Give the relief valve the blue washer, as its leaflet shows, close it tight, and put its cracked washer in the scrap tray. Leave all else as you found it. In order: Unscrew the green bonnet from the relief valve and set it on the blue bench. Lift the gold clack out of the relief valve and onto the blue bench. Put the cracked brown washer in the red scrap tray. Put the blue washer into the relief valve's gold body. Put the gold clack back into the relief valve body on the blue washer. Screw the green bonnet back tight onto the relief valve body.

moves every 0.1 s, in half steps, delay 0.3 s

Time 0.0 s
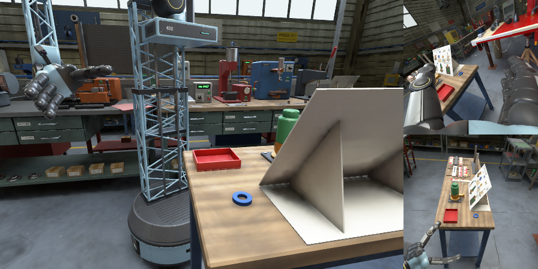C518 R418510382573507432436543436152t500408676i530590678m500590678r470590678e362393460

hold
Ri500503499r500503499
Ri500513494r500513494
Ri500520490r500520490
Ri500527483r500527483
Ri500521485r500521485
Ri500513490r500513490
Ri500507494r500507494
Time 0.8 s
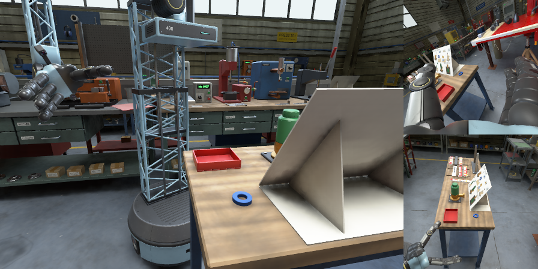C518 R418510382573507432436543436152t500408676i530606671m500590678r470606671e362393460

hold
hold
Ri500502498r500502498
R500498500
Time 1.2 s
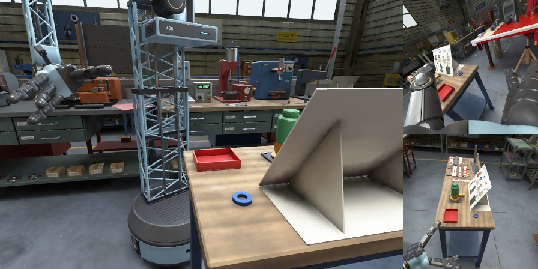C518 R418510382573507432436543436152t500407676i530624658m500590678r470624658e362393460

Re501500503
hold
Re503500504
Re503500504
Re503502506
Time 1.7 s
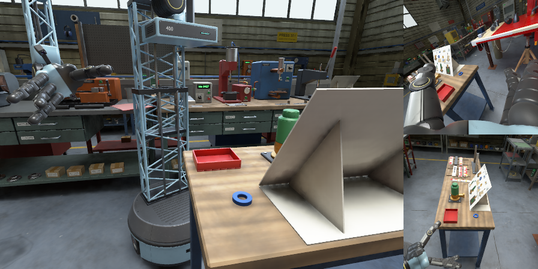C518 R418510382573507432436543436152t500407676i530622659m500590678r470622659e362393460

Re503500506
Re505502507
Re507500508
R502498501e507502508
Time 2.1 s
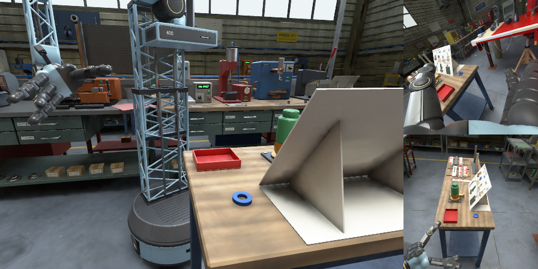C518 R418510382573507432436543436152t500407676i530622659m500590678r470622659e362393461

Re506502510
Re506504510
Re509504509
R502500501e509504509
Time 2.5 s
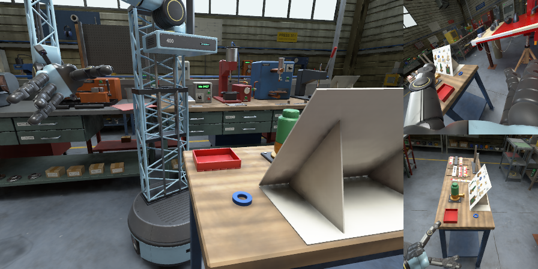C518 R418510382573507432436543436152t500407676i530622659m500590678r470622659e364393462

Re508506511
Re510506512
Re512506511
Re512506511
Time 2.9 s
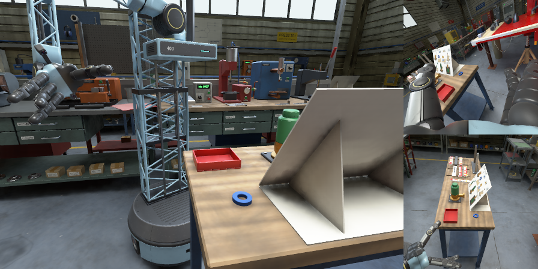C518 R418510382573508432436543436152t500407676i530622659m500590678r470622659e365394465

Re511506513
Re511506513
Re511508513
R500500500e511506510
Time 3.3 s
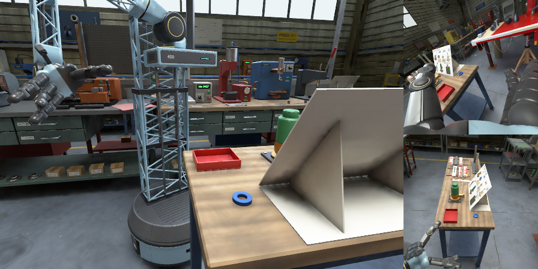C518 R418510382573507432436543436152t500407676i530622659m500590678r470622659e368394467

Re510506507
Re506506506
R502502501e504506505
Re504504505
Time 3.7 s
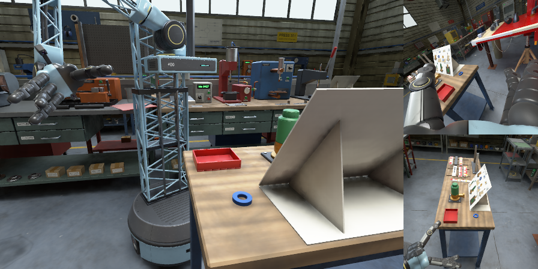C518 R418510382573507432436543436152t500407676i530622659m500590678r470622659e370396470

hold
hold
hold
hold
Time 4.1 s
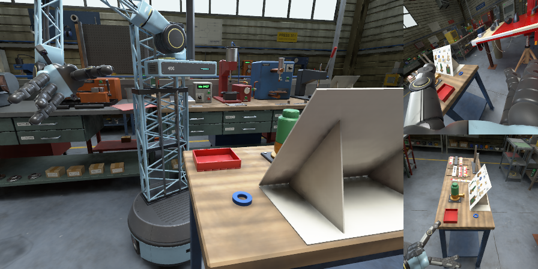C518 R418510382573507432436543436152t500407676i530622659m500590678r470622659e372396471

hold
R518500496505494498500t500501500i500502498m500499500r500502498
R538500493514488496500t500505500m500495500
R560500489523482494500t500508500m500492500
R575500490531478494500t500510500m500491500
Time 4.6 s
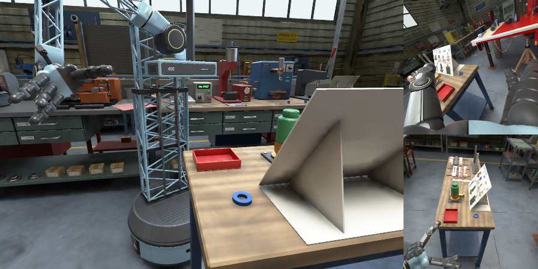C518 R418510382573507432436543436152t500407676i530622659m500590678r470622659e372396471

R591500491537474495500t500510499m500491499
R601502493542470497500t500509499m500490499
R606502493546470502500t500507500m500490500
R607500495549474506500t500506500m500490500
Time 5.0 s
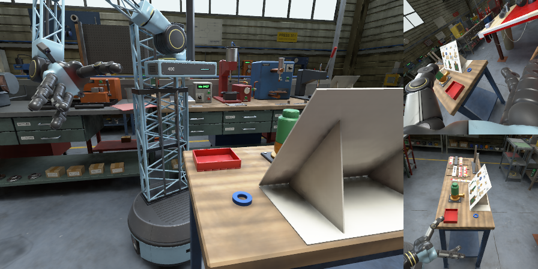C518 R430510381581514443446556437142t500416676i530621660m500581679r470621660e379393465

R608502501550476508500t500506500m500489500
R606502504552478514500t500507500m500489500
R604504505551482520500t500508499m500489500e597470470
R602502509547484523500t500508499m500495500
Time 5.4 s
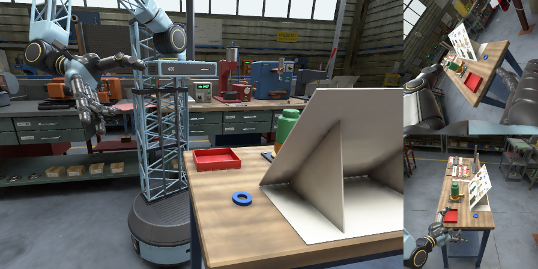C518 R452511380591529469459576450120t500425676i530621660m500569678r470621660e396387455

R594504511545488526500t500508500m500495500
R590504509541492529500t500508500
R589504511538494531500t500499500
R584502513535498532500t500505500i500501499m500487499r500501499
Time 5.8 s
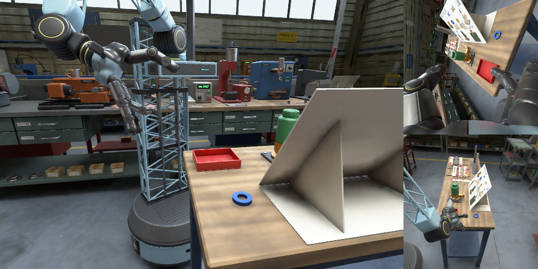C518 R475512383588547496454585475099t500434676i530621660m500556678r470621660e417382448

R579502513531500535500t500501500i500503497m500499500r500503497
R578504514527502535500t500504500m500503500
R578502514522504535500t500502500m500502500
R577502513522506536500t500504500i500505496m500503500r500505496
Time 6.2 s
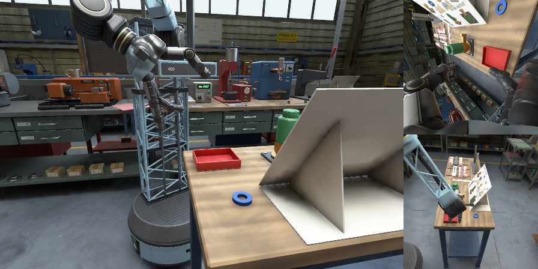C518 R493513386576563516436577497089t500438676i530621660m500551678r470621660e441377445

R577502513518510539500
R577502513512512538500
R576498515508512536500i500501499r500501499
R574498514506514535500
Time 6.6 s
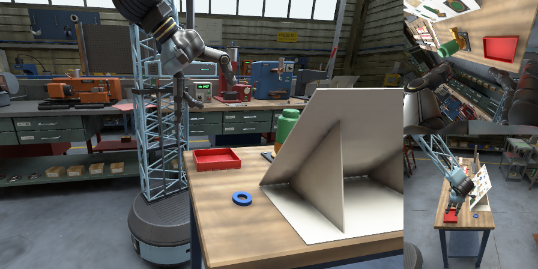C518 R509514389558577527419557512086t500442676i530621660m500551678r470622660e463373446

R574500514503516533500
R575500517501516532500
R575498517498516530500
R577496516494518528500
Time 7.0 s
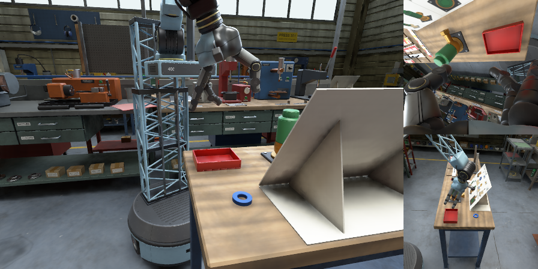C518 R525515392538588529408532525086t500444676i530625657m500553678r470625657e484371452

R578494519492518528500
R580494520489520526500
R584494522486520522500
R583492523485520519500
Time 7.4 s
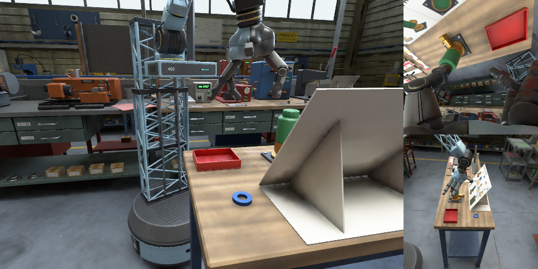C518 R541515396521595524408511537086t500444676i530625657m500553678r470625657e502370461

R577490525484518517500
R569490523485516512500
R559492520486514509500
R546492515488512505500
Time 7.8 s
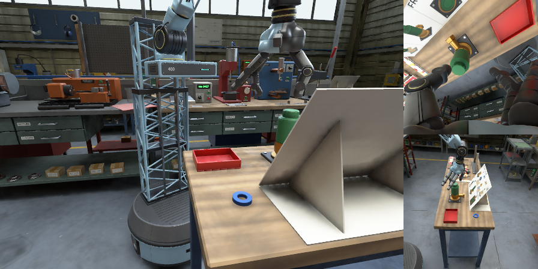C518 R558513400507599513413500550086t500444676i530625657m500553678r470625657e519370474

R533494511491508504500
R522496509495504502500
hold
hold
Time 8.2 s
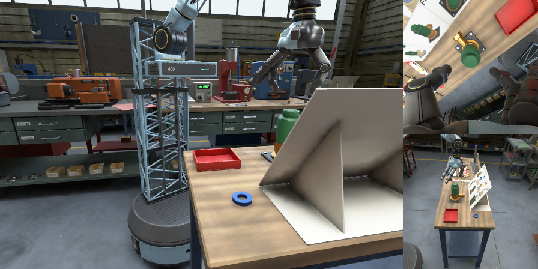C518 R571511404501600502420499559086t500444676i530625657m500553678r470625657e529371485

R498500499
hold
hold
hold
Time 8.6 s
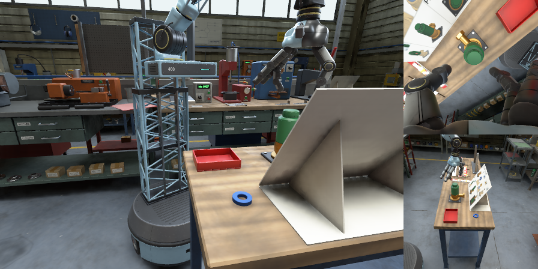C518 R574511405500600500421500561086t500444676i530625657m500553678r470625657e531371487

hold
R496510500500510500500t500503500m500497500
R492522502500520500500i500499501m500496500r500499501
R492536502500526500500t500508500i500496503m500488500r500496504
R492546502500530500500t500502500i500500499m500499500r500500499
R492556502500532500500i500502499r500501499e539534503
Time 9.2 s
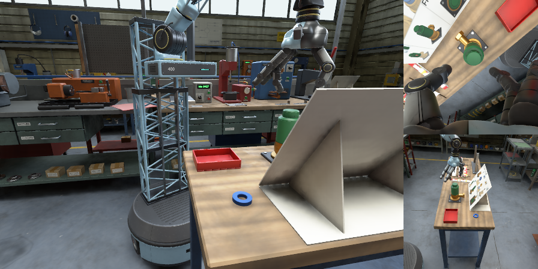C518 R574512405500600500424500565084t500445676i530625657m500552678r470625657e531371487

R495560502500532500500r500504497e554544513
R498556504500524500500r500503497e553546515
R499550502500516500500r500502498e546542511
R498546499e538538509
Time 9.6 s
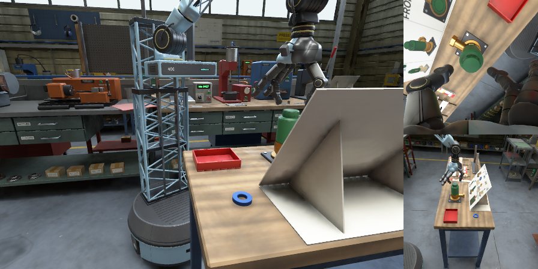C518 R572523406500600500441500580078t500448676i530624657m500549678r470622660e537376487

R500544500
R500534500
R498522499
R498516499
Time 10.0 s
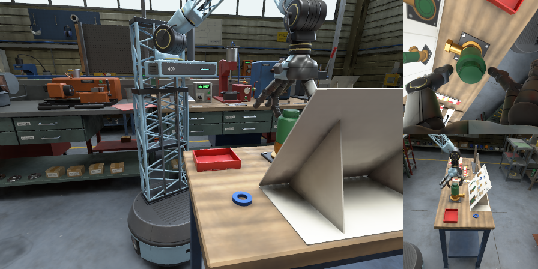C518 R571534406500600500449500586079t500448676i530625657m500550678r470625657e547386489

R502512501
R502506501
hold
hold
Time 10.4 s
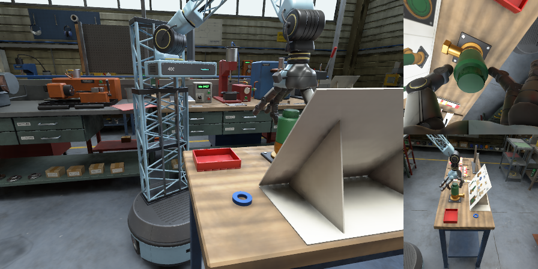C518 R572539406500600500449500586079t500448676i530625657m500550678r470625657e549390487

hold
Rt500502500m500498500
R497498501500498500500t500505497m500495497
R497498501500496500500t500509492m500491492
R497498501500494500500t500510489
R498498499500488500500t500503499m500499501
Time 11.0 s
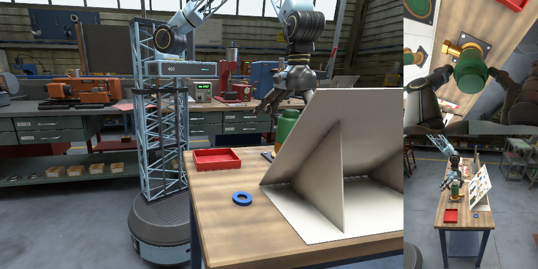C518 R572539406500600500449500586077t500448676i530625657m500549678r470625657e549390487

R498498499500482500500t500508503i500496503m500487502r500496503
R497496501498468499500t500516502i500493506m500474497r500493506
R498500499498450499500t500522498i500492506m500466491r500493506
R500502500499426502500t500522496i500492506r500492506
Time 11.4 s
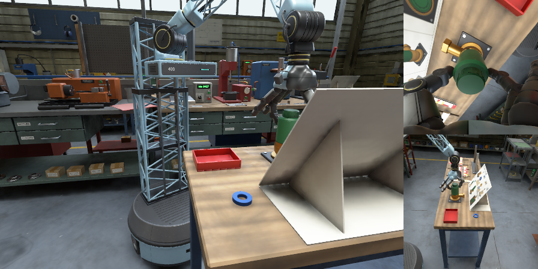C518 R571539406500600500443500582069t500453670i530625657m500545673r470625657e549390487

R500500500499408502500t500522495i500492506m500468490r500492506
R500500500500398500500i500492505r500492506
R500500500502398501500i500492505r500492505
R500500500502398501500i500492505r500492505
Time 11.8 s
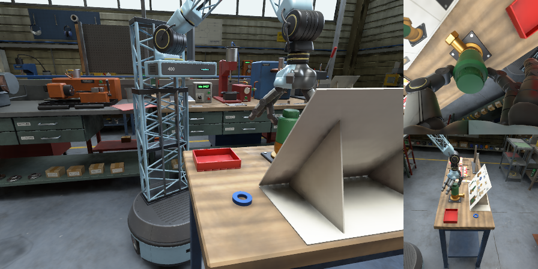C518 R571539406500600499413500550064t500455673i530615664m500542675r470615665e545387484

R500500500500396500500i500493504r500492505
R498500499500396500500i500493504r500492504
R498500499499396502500i500493504
R498500499499396502500
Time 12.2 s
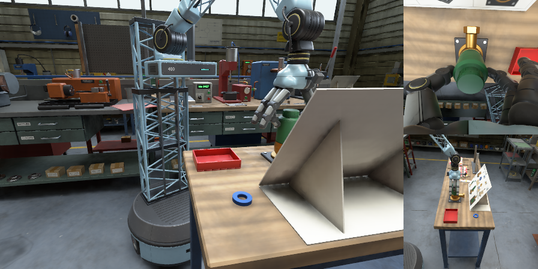C518 R571539406500600500403500474064t500455673i530605671m500542675r470605671e537384476

R497500501500396500500i500494503r500495502
R498500499500396500500e454496462
R498500499499396502500
R498500499499398502500
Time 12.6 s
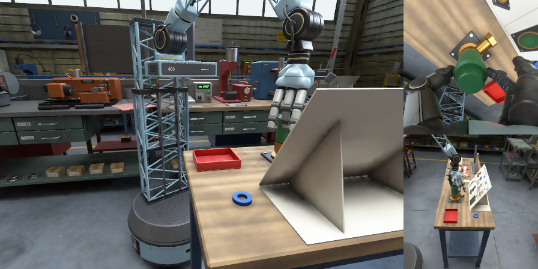C518 R571539406500600500451500413064t500455673i530598675m500542675r470598675e528382469

R498500499500398500500
R496500498500396500500
R496500498498396499500
R496500498498396499500
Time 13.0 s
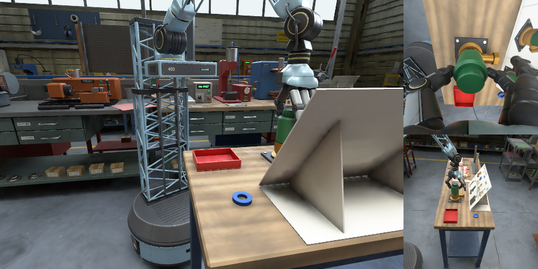C518 R572539406500600500527500404064t500455673i530594676m500542675r470595676e519381461

R496500498500396500500e454510462
R496500498500398500500
R496500498500400500500
R496500498500402500500
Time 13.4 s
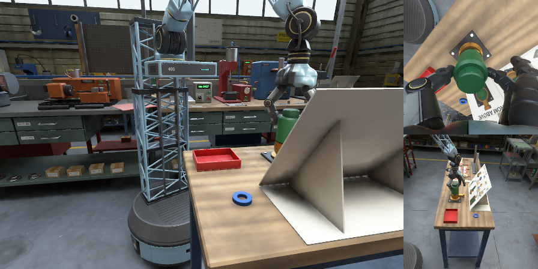C518 R572539406500600500588500453064t500455673i530594676m500542675r470594676e511382454

R496500498500402500500
R496500498500402500500
R496500498500404500500e457522466
R495500497500406500500
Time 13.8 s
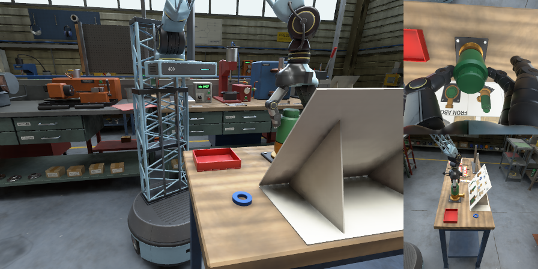C518 R572539406499600500596501527064t500455673i530594676m500543675r470594676e502385446

R495500497500406500500
R496500498500406500500
R496500498502408501500
R496500498501410503500
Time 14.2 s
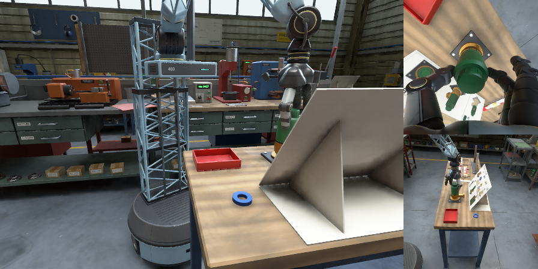C518 R572538406500600500553500585064t500456673i530594676m500543675r470594676e493389440

R496500498499410502500
R496500498500410500500e464530474
R496500498500412500500
R495500497500414500500
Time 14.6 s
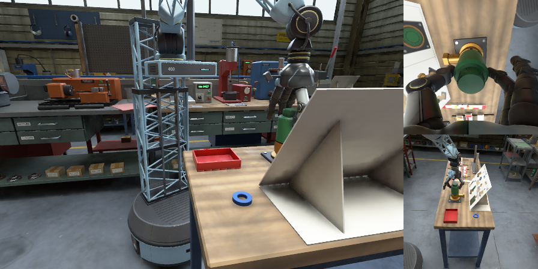C518 R572538406500600500486500599064t500456673i530594676m500543675r470594676e487395434

R495500497499416502500
R495500497501420503500e475530480
R495500497502430501500
R495502497500450500500
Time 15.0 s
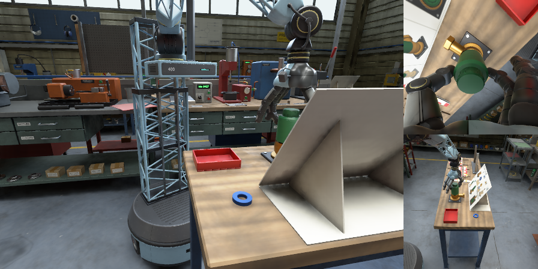C518 R572538406500600500427500569064t500456673i530594676m500543675r470594676e480401429

R495502497499470502500
hold
R495502497502498501500
hold
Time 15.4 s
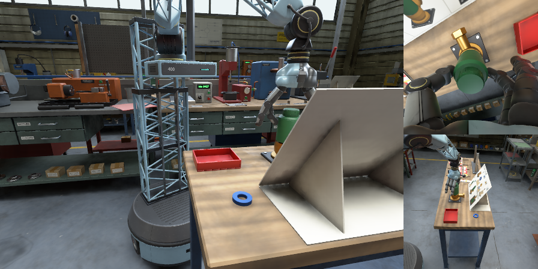C518 R572538406500600500404501528064t500455673i530594676m500543675r470594676e476406425

hold
R496502498499498502500t500514497m500478494
R498502499499496502500t500503499m500495499
R498502499500500500500t500500501m500500501
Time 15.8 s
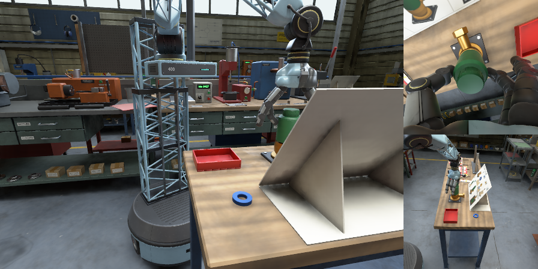C518 R572538406500600500403500525064t500455673i530594676m500542675r470594676e475406425

R498502499502510501500t500500502m500500502
R498502499502530501500t500500503m500500503
R499502502500550500500t500500502m500500502
R501500503500568500500t500497502m500503502e519480512
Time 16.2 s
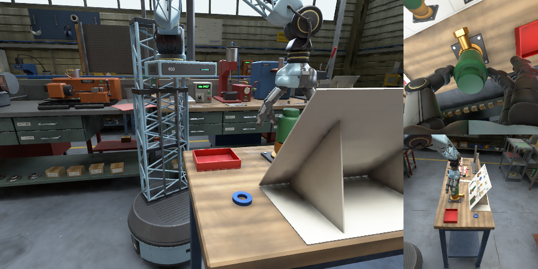C518 R572538406501600500403501524068t500453673i530594676m500544675r470594676e475406425

R501500503500580500500t500496501i500513494m500505501r500513494e533466524
R501502503500588500500t500489501i500529482m500496500r500529482e562440546
R501498503500592500500t500499500i500520488m500481497r500520488e567438553
R502494501500594500500t500486500i500516487m500503500r500516487
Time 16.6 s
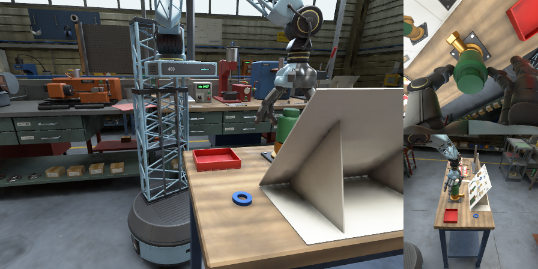C518 R572538406500600500421500561072t500451676i530595676m500547678r470595676e478403427

R497498496500594500500t500492499
R500498496500594500500t500497499
R502500501500594500500t500505499
R501498503500596500500t500506500
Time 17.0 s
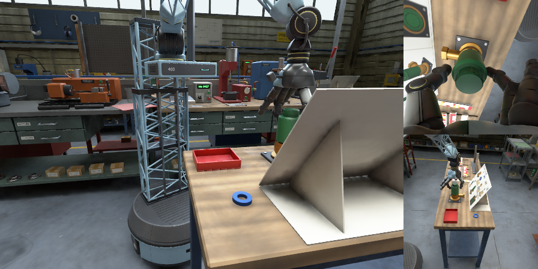C518 R572538407500600500479500598081t500441677i530621660m500545678r470621660e489392436

R497500501500598500500t500506500
R498500499500598500500t500505500
R500500500500598500500t500507500i500498503m500488499r500498502
R500500500500600500500t500501500i500500501m500501500r500500501
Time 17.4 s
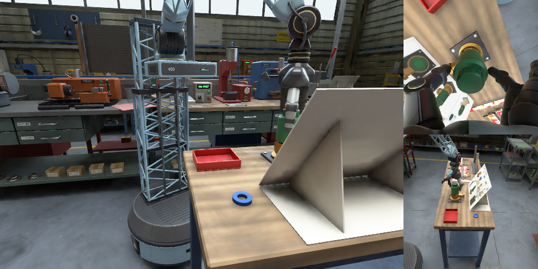C518 R572538406500600500550500586084t500443676i530625657m500550678r470625657e497387443

R500498500498602499500t500501500m500503500
R500498500498602499500t500499500m500506500
R499500502500602500500m500502500
R500500500500602500500i500502498
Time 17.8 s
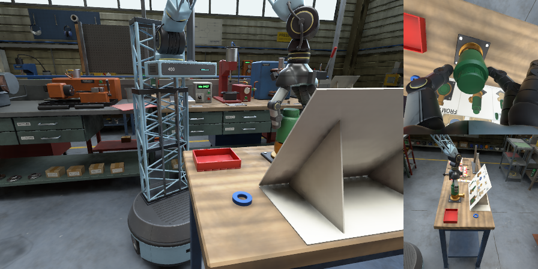C518 R572538406500600500596500527076t500448676i530625657m500547678r470625657e506384450

R500500500500602500500i500502498
R501498503500602500500
R499500502500602500500
R500500500500602500500i500503497
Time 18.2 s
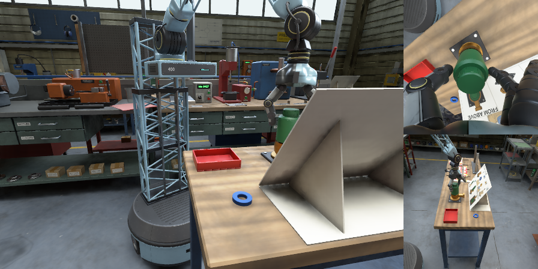C518 R571538406500600500587500451080t500447676i530623658m500550678r470624657e514381457

R500500500500602500500
R500500500500602500500
R499500502500602500500
R500500500500602500500
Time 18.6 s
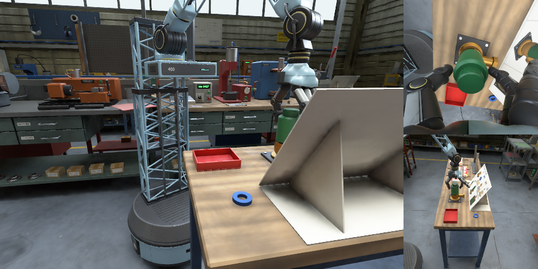C518 R571538406500600500527500404080t500447676i530623659m500550678r470624657e523381465

R500500500500602500500
R502500501500602500500
R499500502500602500500
R500502500500600500500
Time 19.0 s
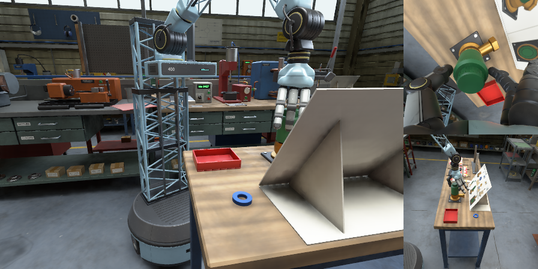C518 R571538406500600500451500413080t500447676i530623659m500550678r470624657e532382472

R500502500499598502500
R500500500499598502500
R502500501500598500500
R500500500500596500500
